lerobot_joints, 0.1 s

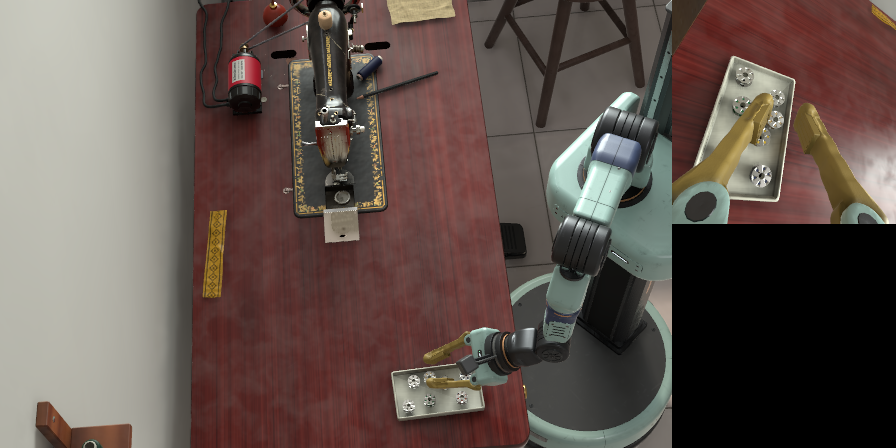R joints -20 73 97 77 -50 153, 440 -42 53, 51 -61 -60, -64 -74 21, 23. Torso joints 746. Camera 976 425 1773, -31 -39 -86, -69 72 -7
{"j1.pos": -19.7, "j2.pos": 73.0, "j3.pos": 97.3, "j4.pos": 77.1, "j5.pos": -50.2, "j6.pos": 152.9, "grip.pos": 23, "t1.pos": 746.4}

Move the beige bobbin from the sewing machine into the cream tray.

{"j1.pos": -24.1, "j2.pos": 64.5, "j3.pos": 105.0, "j4.pos": 82.7, "j5.pos": -51.0, "j6.pos": 151.6, "grip.pos": 60, "t1.pos": 746.4}
